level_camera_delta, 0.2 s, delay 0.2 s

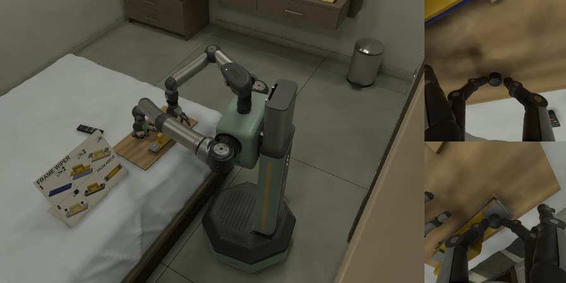R -272 1581 1685, 0 100 0, 96 0 29, 20, tips 0 -19 144, 23 81 144, 0 18 146, -23 77 145. L -477 1618 1636, -12 97 21, -87 -1 -50, 28, tips 0 25 145, 23 -103 129, 0 -21 147, -23 -103 129. Base. Camera 1648, -2 72 70, 100 3 0

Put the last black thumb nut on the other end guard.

R500500500500500500486t500514495i500500500m500479491r500500500 L501482501501500499479t500491497i500502502m500512496r500503503 B500500500
